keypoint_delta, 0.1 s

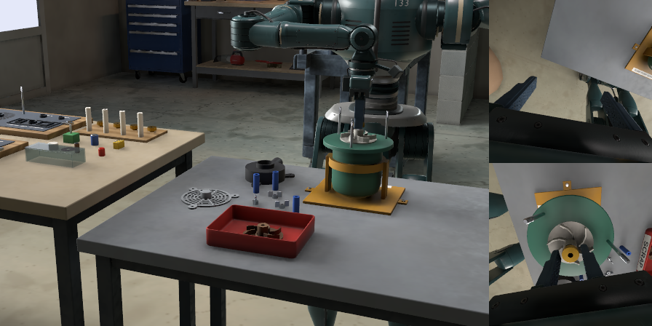R 285 402 1667, 0 100 0, -24 0 -97, 35. L 685 289 1665, 0 100 0, -97 0 24, 110. Base. Camera 599, 0 29 96, 100 0 0

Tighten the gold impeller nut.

R500500500473500500526500500 L500500500 B500500500
